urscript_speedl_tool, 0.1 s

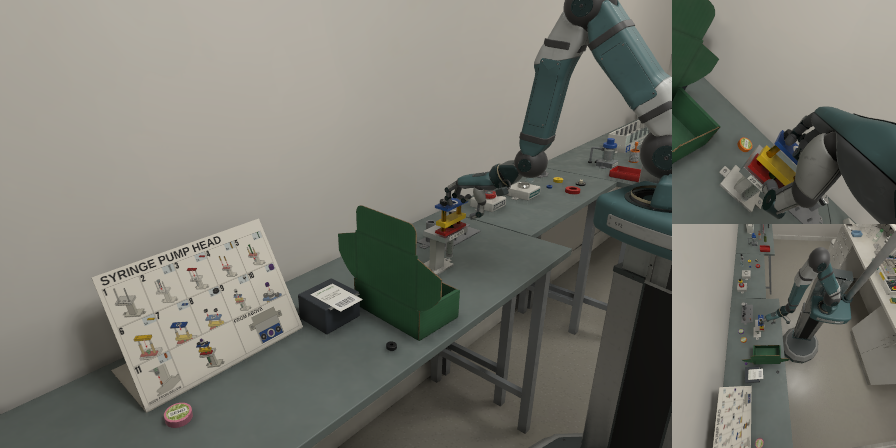R 315 531 1304, -23 95 21, -70 -32 64, 38, tips 15 9 115, 14 82 116, 7 44 74. Base. Camera 763, -2 39 92, 100 4 0

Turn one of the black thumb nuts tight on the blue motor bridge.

speedl(in_tool([0.018, 0.073, 0.024, 0.02, 0.01, -0.03]), a=5)
rq_move(150)
set_thumb([0.000, 0.000, 0.000])
set_index([0.000, 0.000, 0.000])
set_middle([0.000, 0.000, 0.000])
set_base([0.000, 0.000, 0.00])
